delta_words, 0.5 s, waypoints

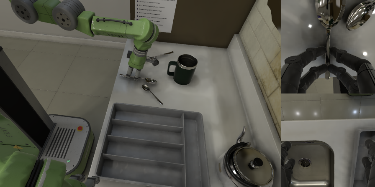R -117 475 35, 0 100 0, 12 0 99, 126, tips 18 -74 147, 18 74 147, -18 74 147, -18 -74 147. L -13 620 603, -18 98 5, -25 0 -97, 4, tips 18 9 147, 18 -11 148, -18 -7 146, -18 7 146. Camera 646, 3 78 62, 100 -4 0

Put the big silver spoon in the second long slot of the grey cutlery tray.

R right 0 tipaway 0 L right 1 up 55 near 2 cw 1 close 4t500496499i500506498m500502499r500497499
